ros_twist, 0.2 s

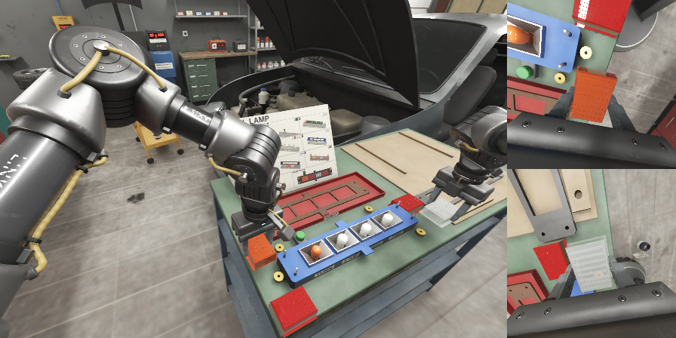R 652 -503 79, 0 0 -100, -85 -53 0, 58. L 461 40 82, 0 0 -100, -56 83 0, 58. Base. Camera 138 10 556, 80 10 -59, 12 -99 0

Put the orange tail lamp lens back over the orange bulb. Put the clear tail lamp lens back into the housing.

right_twist: {linear: {x: -0.062, y: 0.182, z: 0.100}, angular: {x: 0.00, y: 0.00, z: 0.00}}
right_gripper: {position: 0.048}
left_twist: {linear: {x: 0.012, y: -0.150, z: 0.094}, angular: {x: -0.01, y: -0.02, z: 1.76}}
left_gripper: {position: 0.048}
cmd_vel: {linear: {x: 0.000, y: 0.000}, angular: {z: 0.00}}
